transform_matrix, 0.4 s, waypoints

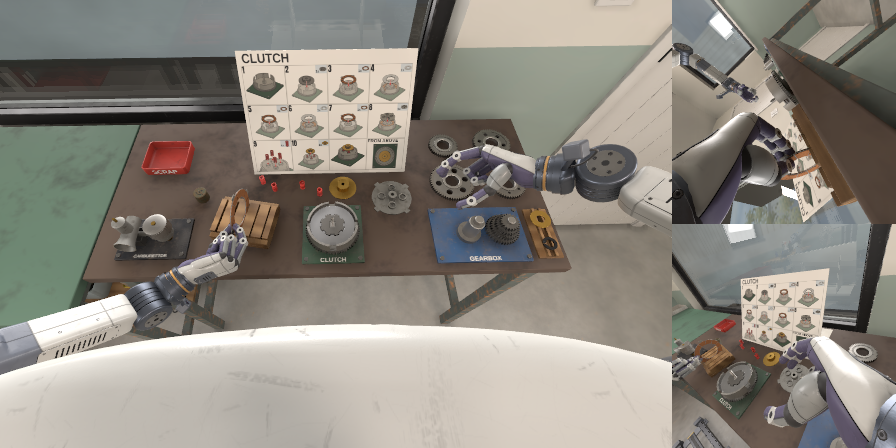R 455 -240 201, -19 74 -64, 97 25 0, 65, tips 15 7 125, 24 87 126, 6 87 126, -10 40 66, -21 39 60. L 437 225 71, 98 -20 0, 20 98 1, 0, tips 15 -40 124, 23 -54 125, 6 -54 125, -10 -40 59, -21 -39 54. Base. Head -1 62. Camera 115 -2 692, 47 -1 -88, -2 -100 0
right matrix: -0.166 0.967 -0.193 0.455 0.618 0.255 0.744 -0.240 0.769 0.004 -0.639 0.201; gripper: 0.065; thumb: 0.015 0.007 0.125; index: 0.024 0.087 0.126; middle: 0.006 0.087 0.126; ring: -0.010 0.040 0.066; little: -0.021 0.039 0.060
left matrix: 0.002 0.196 0.981 0.437 0.006 0.981 -0.196 0.225 -1.000 0.007 0.001 0.071; gripper: 0.000; thumb: 0.015 -0.040 0.124; index: 0.023 -0.054 0.125; middle: 0.006 -0.054 0.125; ring: -0.010 -0.040 0.059; little: -0.021 -0.039 0.054
base: 0.000 0.000 0.000
head: -0.024 1.078

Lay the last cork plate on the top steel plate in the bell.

right gripper: 0.066; middle: 0.006 0.088 0.126
left matrix: 0.000 0.187 0.982 0.436 -0.019 0.982 -0.187 0.221 -1.000 -0.018 0.004 0.127; thumb: 0.016 -0.053 0.119; index: 0.022 -0.047 0.123; middle: 0.006 -0.049 0.122; ring: -0.010 -0.041 0.057; little: -0.021 -0.040 0.053
